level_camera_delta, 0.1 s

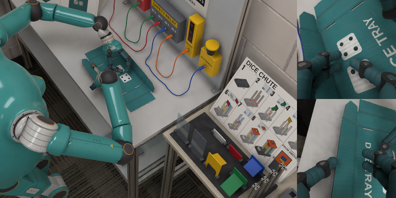R -181 1484 1167, -24 77 59, 71 -27 65, 39, tips 0 -23 143, 12 34 147, -12 34 147. L -79 1506 1245, 44 75 -49, -89 44 -12, 13, tips 0 14 143, 12 -16 146, -12 -17 147. Base. Camera 1527, 2 81 58, 100 -3 0

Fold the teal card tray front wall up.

R498515498500499500503t500494502i500497500m500497500 L494519498500500503537t500537506i500500500m500501500 B500500500
